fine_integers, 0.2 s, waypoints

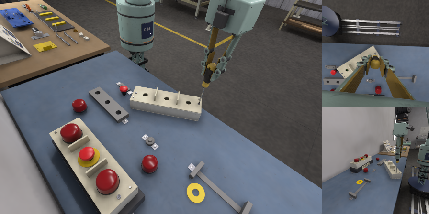R 893 -387 236, 0 0 -100, 99 -11 0, 30. Base. Camera 1085 -895 569, -43 53 -74, 72 69 8
89284,-38744,23615,23332,20942,1,3048,0,0,0

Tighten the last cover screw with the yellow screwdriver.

89515,-38823,23310,28915,12217,-25,2046,23,-65,8
